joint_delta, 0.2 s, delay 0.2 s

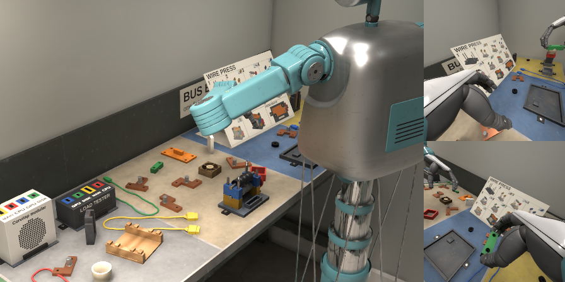R joints 23 58 -26 131 70 -65 27, 359 -173 226, -19 33 -93, 87 50 0, 54, tips 14 12 124, 24 81 125, 6 81 125. L joints 7 72 -28 130 72 -37 35, 340 191 188, -18 -54 -83, -95 31 0, 75, tips 15 -2 125, 23 -92 126, 6 -92 126. Torso joints 431. Base. Camera -1142 1274 1002, 76 -47 -44, -52 -85 1

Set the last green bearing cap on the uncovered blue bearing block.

R500500500500500499501485t503528495i499486498m499487497 L349532609539233521821501t500500500i500500500m500500500 B500500500
